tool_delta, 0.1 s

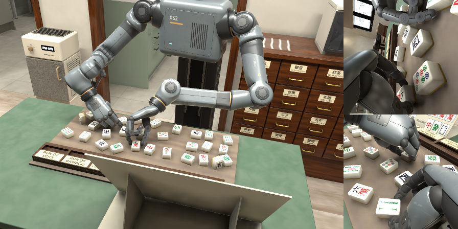R -183 649 960, 48 83 29, 39 10 -92, 14, tips 17 24 124, 25 66 125, 6 44 74, -13 40 67. L -96 642 830, -4 82 -57, 97 16 16, 14, tips 17 -24 124, 25 -66 125, 6 -44 75, -13 -40 67. Base. Camera 675, 3 53 85, 100 -5 0

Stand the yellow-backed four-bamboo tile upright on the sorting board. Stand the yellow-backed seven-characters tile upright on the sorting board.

R500500500500500500486t500506498i499493497m500500499r500500498 L500500501500500500486t501493498i499509497m500500497r500500498 B500500500
